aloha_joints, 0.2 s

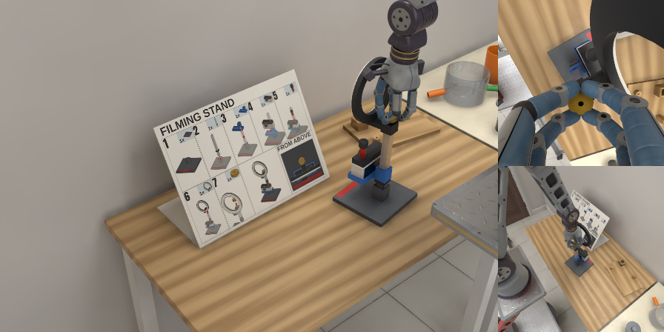R joints -5 22 140 0 14 22, 557 31 258, 7 1 -100, 95 -30 7, 0, tips 19 -8 145, 18 8 145, -18 8 145, -18 -8 145. Torso joints 554. Camera -223 996 1030, 65 -47 -60, -60 -80 -2
[-0.084, 0.382, 2.443, 0.004, 0.243, 0.389, 0.00, 0.019, -0.008, 0.145, 0.018, 0.008, 0.145, -0.018, 0.008, 0.145, -0.018, -0.008, 0.145, 0.554]

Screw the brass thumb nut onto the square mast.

[-0.084, 0.382, 2.443, 0.008, 0.242, 0.379, 0.00, 0.019, -0.004, 0.143, 0.018, 0.001, 0.142, -0.018, 0.001, 0.142, -0.018, -0.004, 0.143, 0.554]
